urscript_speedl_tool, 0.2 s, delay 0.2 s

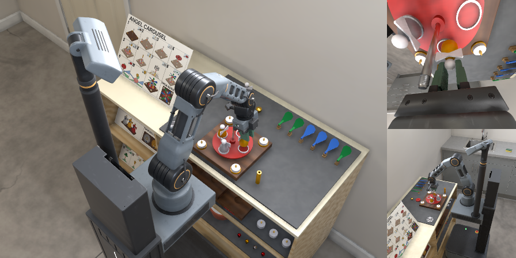R 186 1286 1068, 15 98 -15, 68 1 74, 19. Base. Camera 1421, -2 76 65, 100 2 0

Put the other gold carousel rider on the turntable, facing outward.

speedl(in_tool([-0.019, -0.023, 0.016, 0.00, 0.00, 0.00]), a=5)
rq_move(216)
set_base([0.000, 0.000, 0.00])
